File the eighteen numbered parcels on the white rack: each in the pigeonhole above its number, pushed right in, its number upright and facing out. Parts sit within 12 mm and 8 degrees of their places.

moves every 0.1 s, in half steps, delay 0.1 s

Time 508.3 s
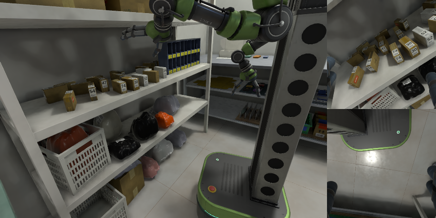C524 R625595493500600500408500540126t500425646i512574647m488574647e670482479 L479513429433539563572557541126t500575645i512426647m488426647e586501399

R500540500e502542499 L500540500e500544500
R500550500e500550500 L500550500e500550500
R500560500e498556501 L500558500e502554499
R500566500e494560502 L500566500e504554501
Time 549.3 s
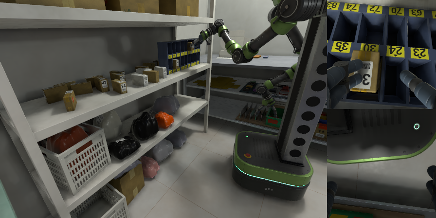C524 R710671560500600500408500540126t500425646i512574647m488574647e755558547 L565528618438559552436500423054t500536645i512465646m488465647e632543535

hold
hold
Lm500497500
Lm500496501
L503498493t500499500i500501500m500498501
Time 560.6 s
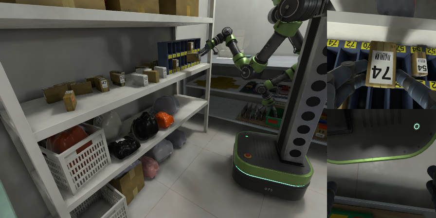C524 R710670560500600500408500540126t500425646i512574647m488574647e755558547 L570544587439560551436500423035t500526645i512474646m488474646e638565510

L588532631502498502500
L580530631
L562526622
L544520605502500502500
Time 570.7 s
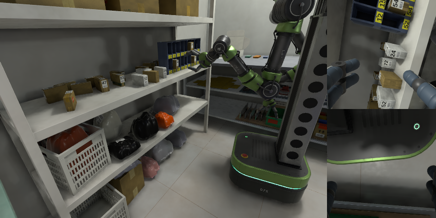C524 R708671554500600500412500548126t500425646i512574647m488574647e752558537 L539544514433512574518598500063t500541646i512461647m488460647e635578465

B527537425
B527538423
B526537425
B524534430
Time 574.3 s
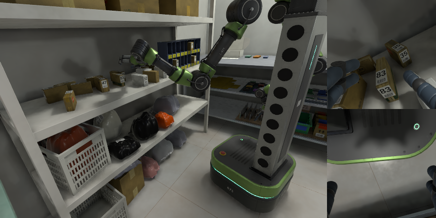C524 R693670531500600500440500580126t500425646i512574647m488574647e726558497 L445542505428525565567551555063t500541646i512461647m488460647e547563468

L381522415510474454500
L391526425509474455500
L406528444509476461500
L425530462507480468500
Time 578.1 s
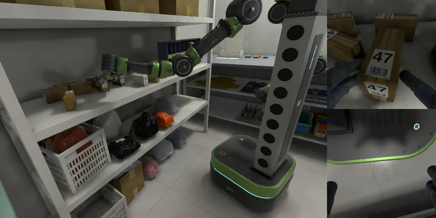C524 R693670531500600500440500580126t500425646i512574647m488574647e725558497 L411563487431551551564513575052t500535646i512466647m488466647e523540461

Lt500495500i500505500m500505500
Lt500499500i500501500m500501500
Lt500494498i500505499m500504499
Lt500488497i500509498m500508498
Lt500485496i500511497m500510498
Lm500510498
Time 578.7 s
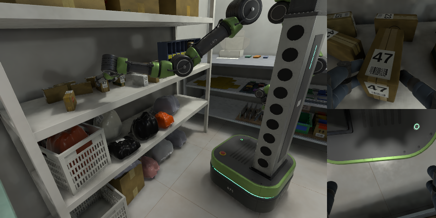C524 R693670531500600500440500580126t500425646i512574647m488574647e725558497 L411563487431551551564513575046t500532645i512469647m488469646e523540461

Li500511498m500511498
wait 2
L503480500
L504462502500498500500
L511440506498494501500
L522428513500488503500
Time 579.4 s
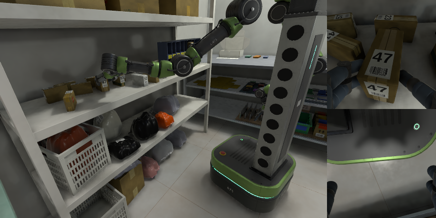C524 R693670531500600500440500580126t500425646i512574647m488574647e725558497 L411561487431552550564513576045t500531645i512469647m488469646e523540461

L537418521498480504500
L550410531500474506500
L567406540498468507500
L579408548498466507500
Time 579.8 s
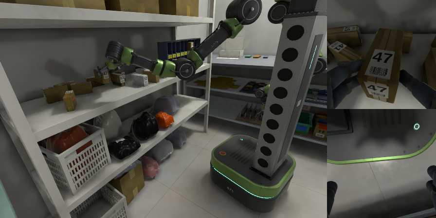C524 R693670531500600500440500580126t500425646i512574647m488574647e725558497 L416548490425551543556515581045t500531645i512469647m488469646e528546464

L588418553498466507500
L594428559498468504500
L602444565498468504500
L610454572498470501500
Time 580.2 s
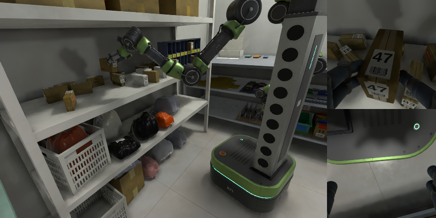C524 R693670531500600500440500580126t500425646i512574647m488574647e726558497 L429534498417549526539518591045t500531645i512469647m488469646e537556471

L618468578497470500500
L624476583496470498500
L630486586496470498500
L637492588495470497500
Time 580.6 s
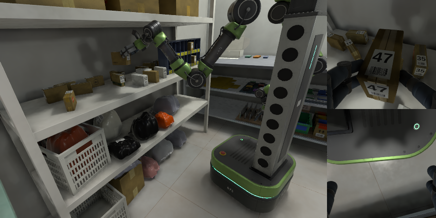C524 R693670531500600500440500580126t500425646i512574647m488574647e726558497 L445529508414549512524519595045t500531645i512469647m488469646e547563481

L640496588495472497500
L642498588495472497500
L641500587495474497500
L643500585495476497500
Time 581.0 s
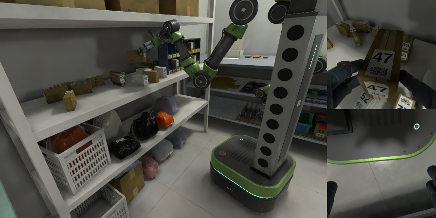C524 R693670531500600500440500580126t500425646i512574647m488574647e726558497 L471528525414551493506522597045t500531645i512469647m488469646e559568492

L643500583497480497500
L643500580497482497500
L645498579499484498500
L645498576499488498500
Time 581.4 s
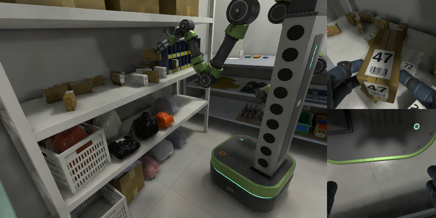C524 R693670531500600500440500580126t500425646i512574647m488574647e726558497 L495528539417552481494524597045t500531645i512469647m488469646e571570502

L646496574502492499500
L644496571
L635496568504500499500
L623496566504504499500
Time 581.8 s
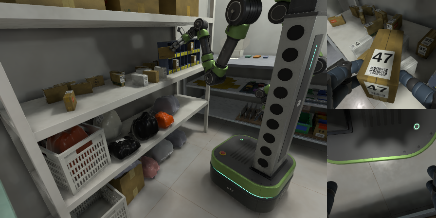C524 R693670531500600500440500580126t500425646i512574647m488574647e726558497 L516528550418552477488525596045t500531645i512469647m488469646e583570510

L614496568504508499500
L611496573504510499500
L614494583506514500500
L621494594506516500500
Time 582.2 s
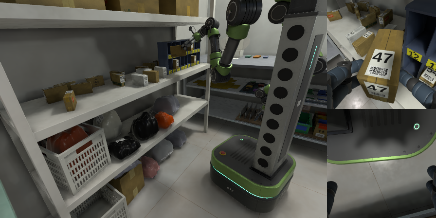C524 R693670531500600500440500580126t500425646i512574647m488574647e726558497 L539527564418553481492522597045t500531645i512469647m488469646e592569516

L622492601507520502500
L621494607506522500500
L618492609506524500500
L615492612506524500500
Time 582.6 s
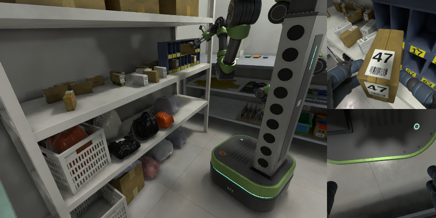C524 R693670531500600500440500580126t500425646i512574647m488574647e726558497 L560526581416553491501519598045t500531645i512469647m488469646e602565522

L612492612506526500500
L609494614506526500500
L605494615506528500500
L599494618506528500500
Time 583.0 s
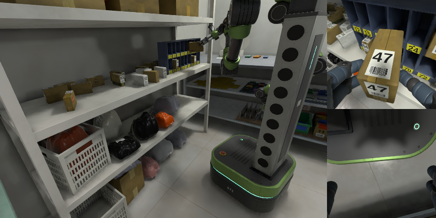C524 R693671531500600500440500580126t500425646i512574647m488574647e726558497 L579525600415553504515516597045t500531645i512469647m488469646e611560528

L592492622503528500500
L587492625503528500500
L578492630503528500500
L568494631504530499500
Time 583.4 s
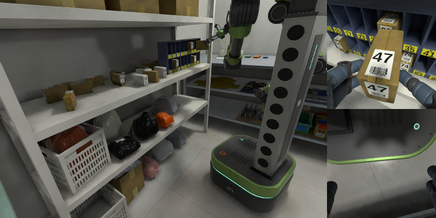C524 R693671531500600500440500580126t500425646i512574647m488574647e726558497 L596524621417552518530515594045t500531645i512469647m488469646e618553536

L549494621504528499500
L531494606503524500500
L513496579503518500500
L500496555503514500500
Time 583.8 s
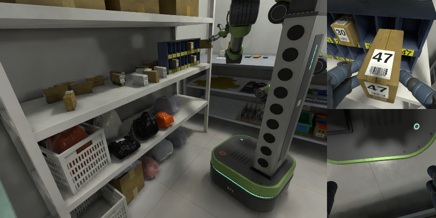C524 R693671531500600500440500580126t500425646i512574647m488574647e726558497 L606523642420552531544514589045t500531645i512469647m488469646e621543544

L496498530
L495498512
hold
hold
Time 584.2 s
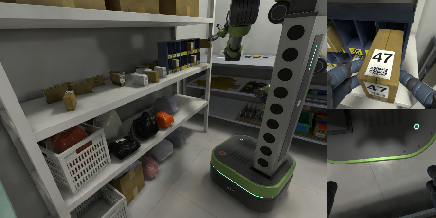C524 R693670531500600500440500580126t500425646i512574647m488574647e726558497 L607523650422551536549513586045t500531645i512469647m488469646e620540546

hold
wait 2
L498498494
L496498493
hold
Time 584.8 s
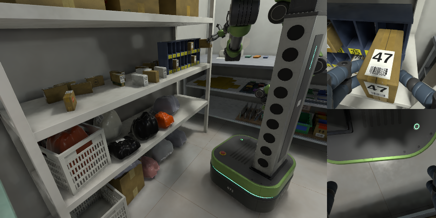C524 R693671531500600500440500580126t500425646i512574647m488574647e726558497 L606523650422551536549513586045t500531645i512469647m488469646e620541546

hold
hold
L490502506500502500500
L479504513500504500500
L467504523
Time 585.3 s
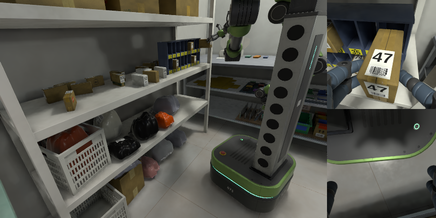C524 R693671531500600500440500580126t500425646i512574647m488574647e726558497 L606523650422551536549513586045t500531645i512469647m488469646e620541546

L463502527
L458500531
L455500531
L454502532
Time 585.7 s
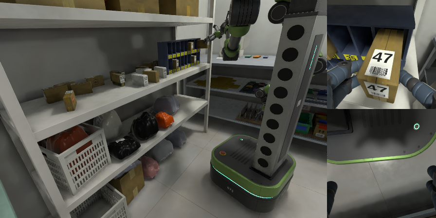C524 R693670531500600500440500580126t500425646i512574647m488574647e726558497 L600524655423552537550513585045t500531645i512469647m488469646e616540548

L452504533
L458506531
L466504524
L478504514
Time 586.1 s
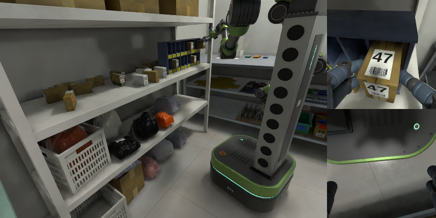C524 R693670531500600500440500580126t500425646i512574647m488574647e726558497 L592525661423552537550513586045t500531645i512469647m488469646e612537551

Li500512497
hold
hold
Lt500490498i500509498m500508498
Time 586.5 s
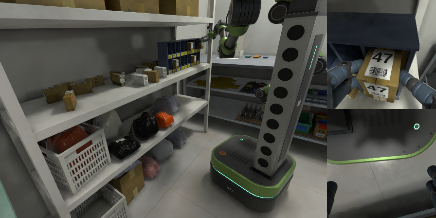C524 R693671531500600500440500580126t500425646i512574647m488574647e726558497 L590525663423551538551513585046t500531645i512469646m488469646e611536552

Lt500497500i500503500m500503500
Lt500501500i500499500m500499500
Lt500502500i500498500m500498500
Lt500503500i500497500m500497500
Lt500503500i500497500m500496500
Lm500497500
hold
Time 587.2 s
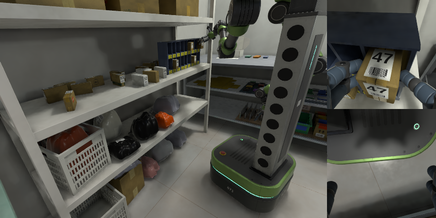C524 R693671531500600500440500580126t500425646i512574647m488574647e726558497 L589526663423551538550513585051t500534645i512466647m488467646e611536552

L503498495t500502500
L511498488i500499500
L523498478
L537498466
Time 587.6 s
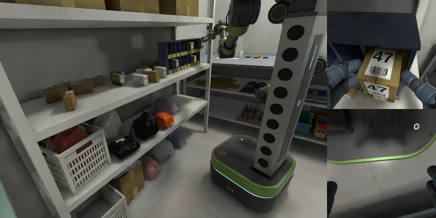C524 R693670531500600500440500580126t500425646i512574647m488574647e726558497 L590526662423551538550513585055t500537645i512465647m488464646e611536551

L544498456
L544498459
L532496464
L511492470500496500500
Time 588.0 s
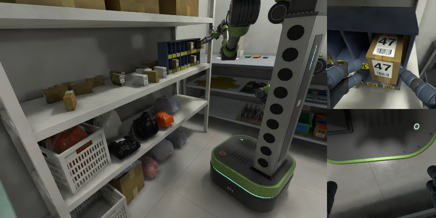C524 R693670531500600500440500580126t500425646i512574647m488574647e726558497 L596526657423551538551513585056t500537645i512464646m488464646e614540548

L492486470500492500500
L479484473500490500500
L475484477500492500500
L472488492500494500500
